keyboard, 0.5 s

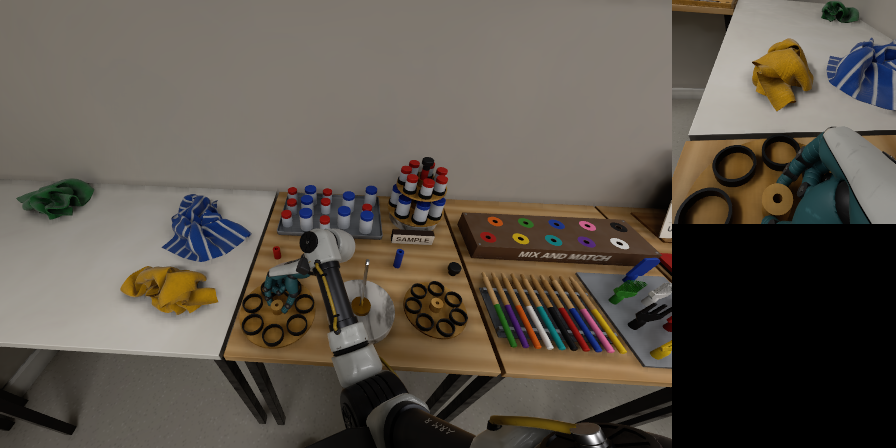R -136 614 367, -23 87 -45, -89 0 45, 16, tips 15 23 124, 15 65 125, 6 44 75, -10 40 66, -22 40 59. Base. Head -20 39. Camera 642, 1 68 73, 100 -2 0

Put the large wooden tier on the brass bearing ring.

> d5 r24 w3 e1 x16 thumb 1 9 -2 index 1 -6 -2 middle 0 0 -6 ring 0 0 -5 little 1 1 -3
